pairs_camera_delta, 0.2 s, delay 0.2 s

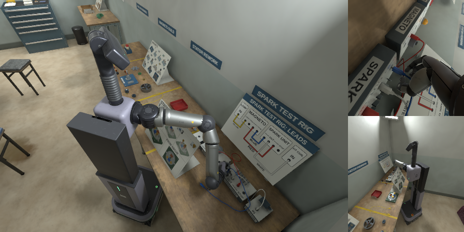R 332 313 961, 87 28 41, -6 -76 65, 9, tips 14 25 91, 15 54 92, 6 37 61, -8 34 54. Base. Camera 986, 3 -68 -73

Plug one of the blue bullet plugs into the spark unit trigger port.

position x=+0 y=+0 z=+0 grip=-8 thumb thumb_x=+0 thumb_y=+5 thumb_z=+0 index index_x=+0 index_y=-7 index_z=+0 middle middle_x=+0 middle_y=-1 middle_z=+1 ring ring_x=+0 ring_y=+0 ring_z=+1 | base forward=+0 left=+0 turn_left=+0.0
